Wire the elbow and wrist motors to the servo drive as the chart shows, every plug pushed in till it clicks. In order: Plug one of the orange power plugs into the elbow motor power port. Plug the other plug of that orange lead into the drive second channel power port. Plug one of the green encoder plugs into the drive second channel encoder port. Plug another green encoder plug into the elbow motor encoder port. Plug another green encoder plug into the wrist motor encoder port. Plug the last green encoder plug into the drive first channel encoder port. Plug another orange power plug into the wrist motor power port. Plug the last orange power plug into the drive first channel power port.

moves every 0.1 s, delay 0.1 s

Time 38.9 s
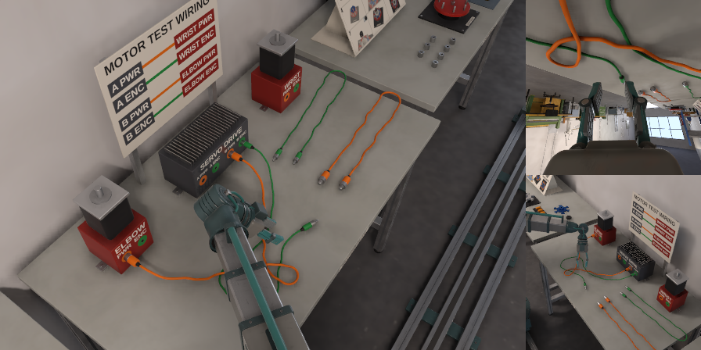C551 R502771421558579520467500594038e477723386

hold
R510504506500497500494
R520508512500494500500
R533513520499491500500
R542516526499488500500
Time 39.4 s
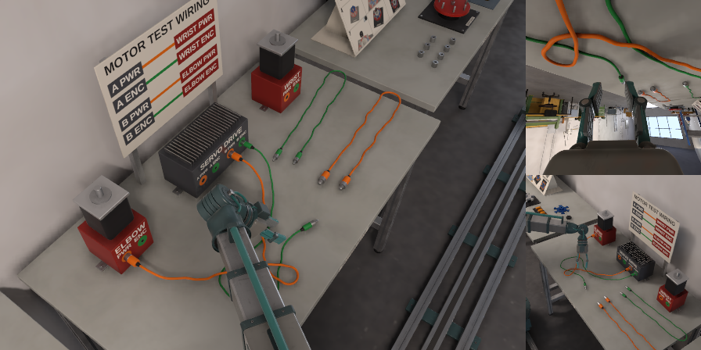C551 R504772423557579522465500594038e480724387

R547517529500487500500
R547519529500487500500
R538522523500489500500
R526525516
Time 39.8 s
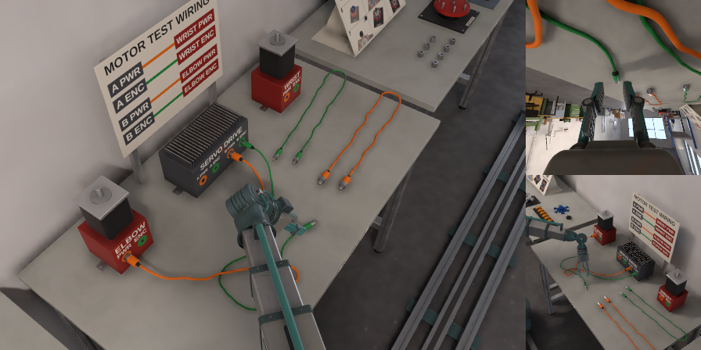C551 R518778431554579528453500588032e493728391

R514521508
R506515504
R502508501501499500500
hold
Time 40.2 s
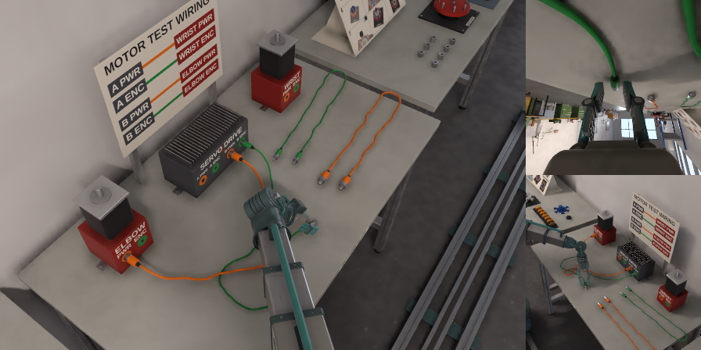C551 R525785435552579531448500585032e500734393

hold
R500500500500500500468
hold
hold
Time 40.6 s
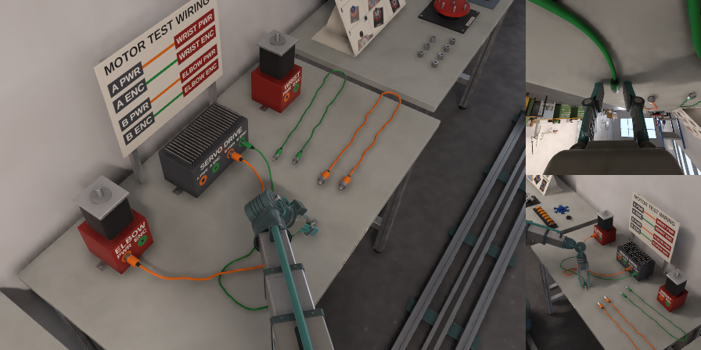C551 R525786435552579532447500585032e500735393

hold
hold
hold
hold
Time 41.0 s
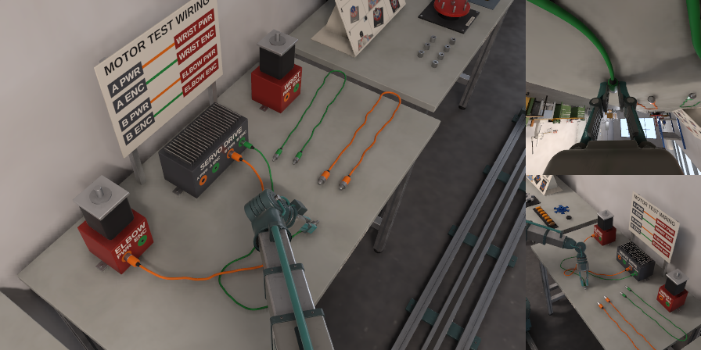C551 R525785435552579532447500585014e500735393

hold
hold
hold
R499490500
R497479499500498500500
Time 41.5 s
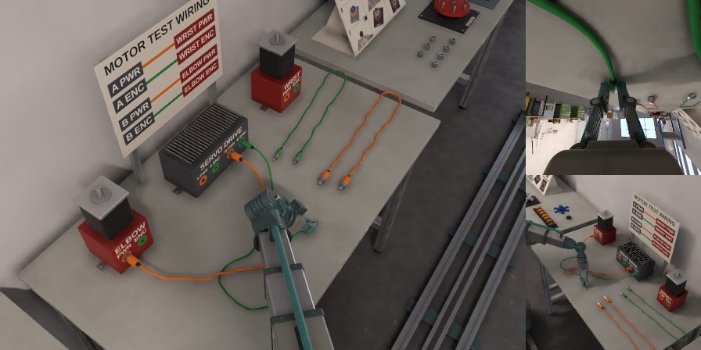C551 R525785435552579532447500585014e500735393

R484469495500489500500
R470467489500480500500
R456474483500470500500
R447484480500464500500
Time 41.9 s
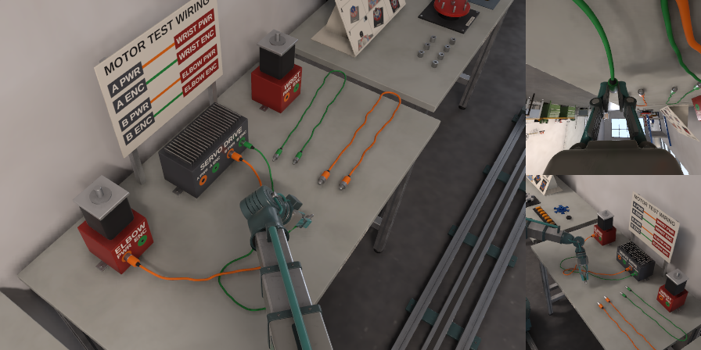C551 R519776434547579539436500577014e498728389

R442492479500461500500
R440495478500460500500
R439496478500459500500
R440496477500459501500
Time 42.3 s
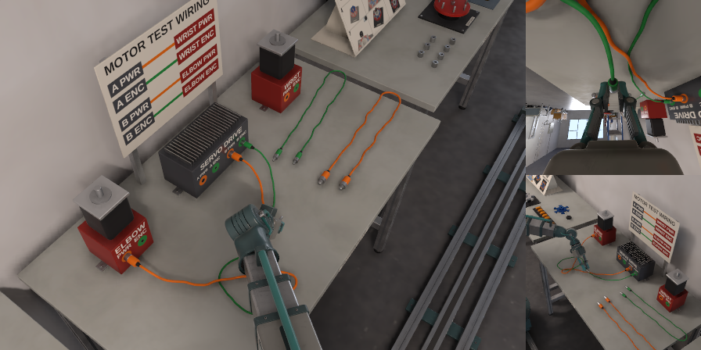C551 R500773427527579555410501543014e492724374

R439496477500459501500
R440496477500459501500
R439496476500459501500
R439496476500459501500
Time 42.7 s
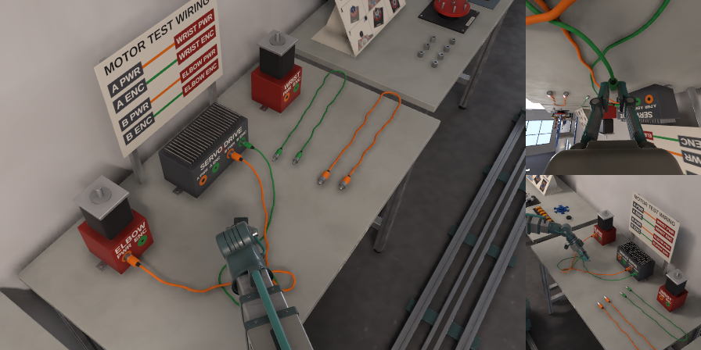C551 R481772419499580561400501498014e489723362

R439496476500459501500
R439496476500459501500
R439496476500459501500
R438498477500459500500
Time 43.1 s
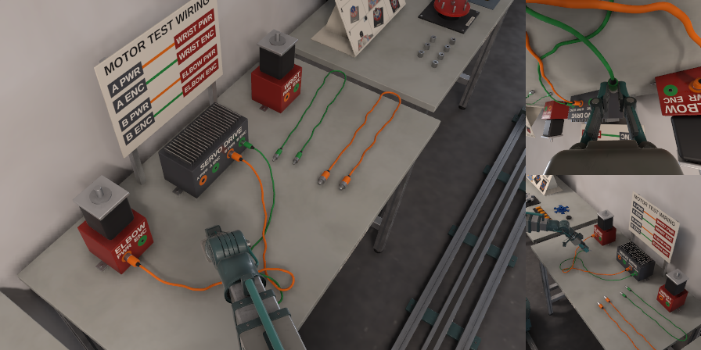C551 R461770411473580554411500454014e486722358

R440503482500462500500
R444510488499468501500
R455516497499478501500
R467518505
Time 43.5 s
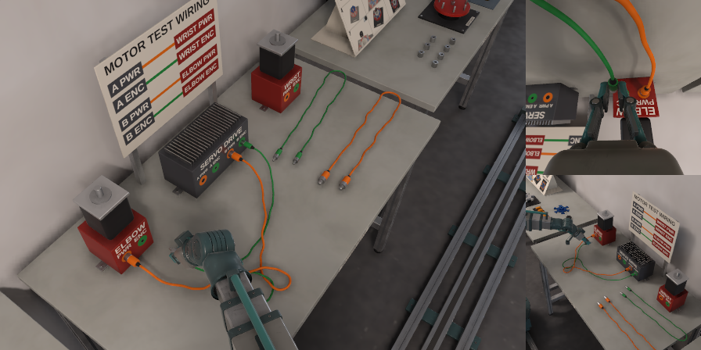C551 R442772406454580539436501423014e479722360

R478514509
R485509508
R491504506
R494501505
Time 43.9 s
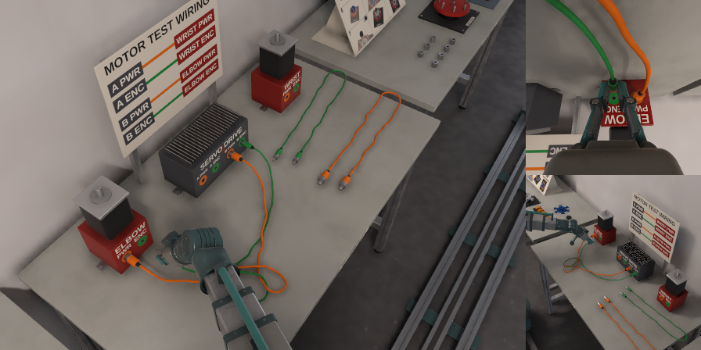C551 R434776408451580535442500419014e472727366

hold
hold
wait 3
R497499502
R495498504
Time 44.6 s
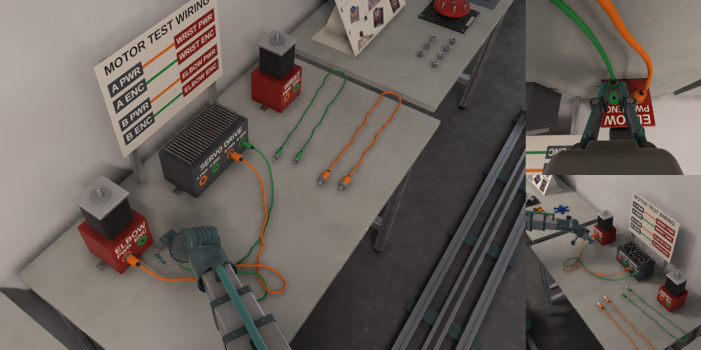C551 R433776409451580535442500419014e472727367

R492497506
R491497507
R490497507500499499500
R489498508
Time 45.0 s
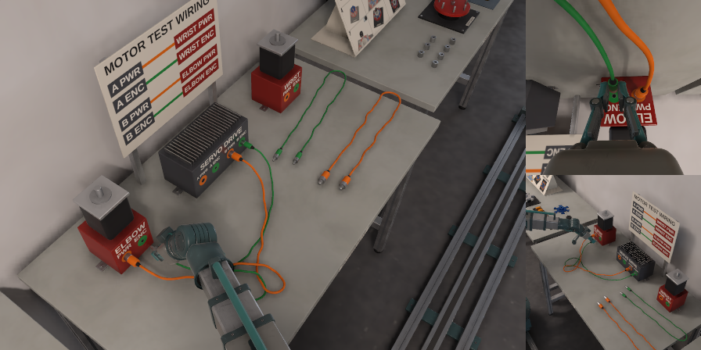C551 R431775411451580535442500419014e470726368

R489498508
R489499508
R489499508
R489499507
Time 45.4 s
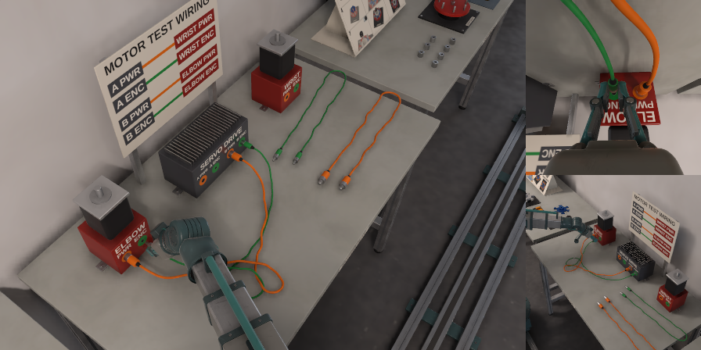C551 R428775413451580535442500418014e466725371

R490500507
R490500507
R490500508
R489500508
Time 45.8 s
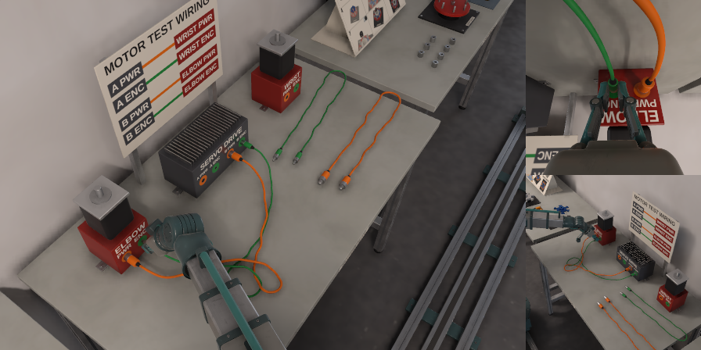C551 R425775415452580535442500418014e464725374

R490500508500500501500
R489500509
hold
hold
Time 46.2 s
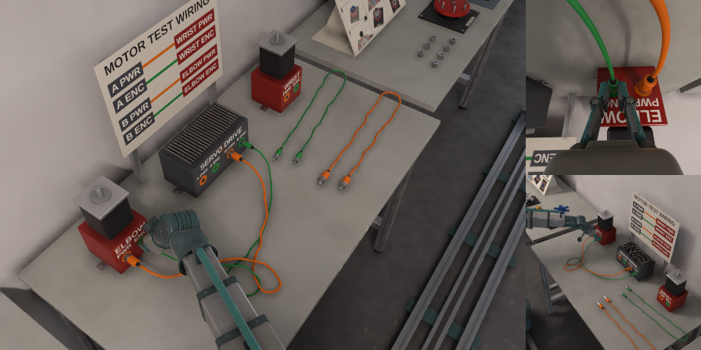C551 R423775416452581533442500418014e462725376

R498500502
R502500499
R503500498
hold
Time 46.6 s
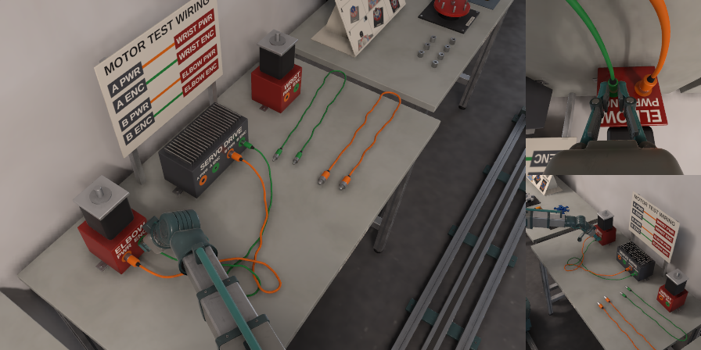C551 R423775416452581534442500418014e462725375

hold
R501499499500500500518
hold
R500499500
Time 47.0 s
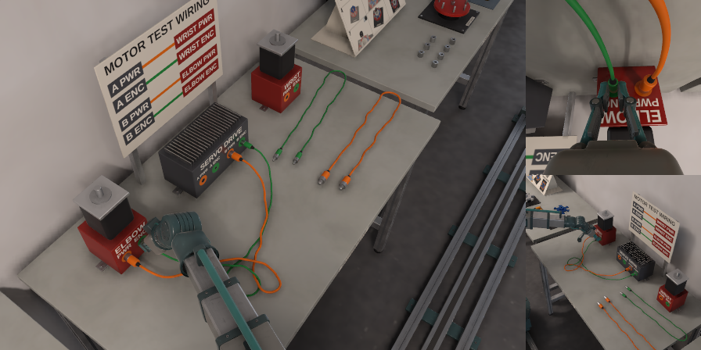C551 R423775416451580534442500418014e463726375

hold
hold
hold
hold
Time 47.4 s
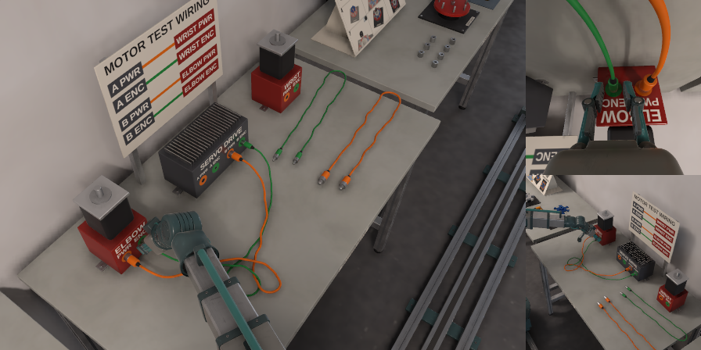C551 R423775416451580534442500418032e463725375

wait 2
R505488496
R511476490
R524469476
R533470462
R535477459
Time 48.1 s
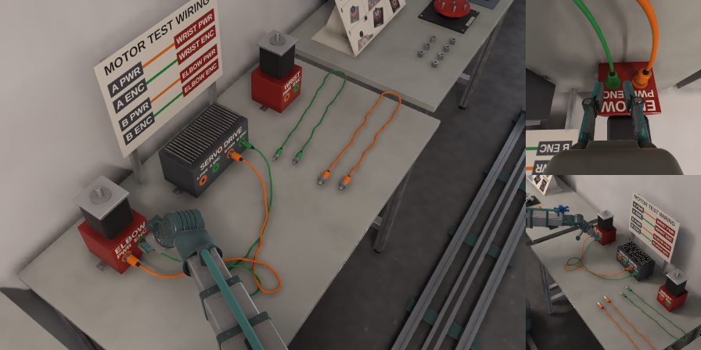C551 R426769413451580534442500418032e466720372

R529485463
R518493476
hold
hold
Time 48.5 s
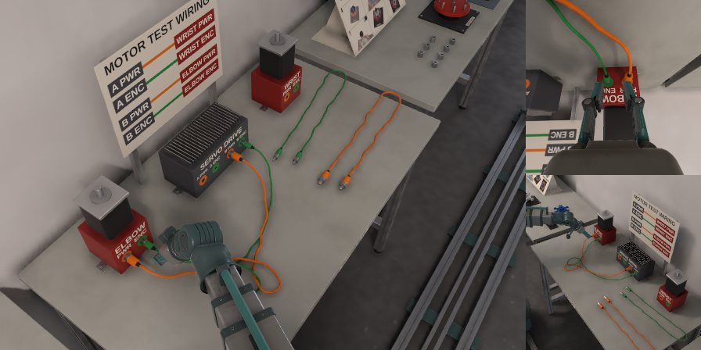C551 R436763401451580535442500418032e475715359

hold
hold
B500499500
B500496501
B500493502
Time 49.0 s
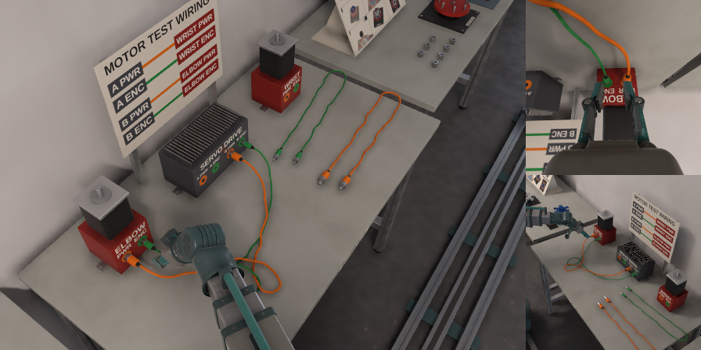C551 R437763400451580534442500418032e476715358

B500489504
B500485505
B500481506
B500478507
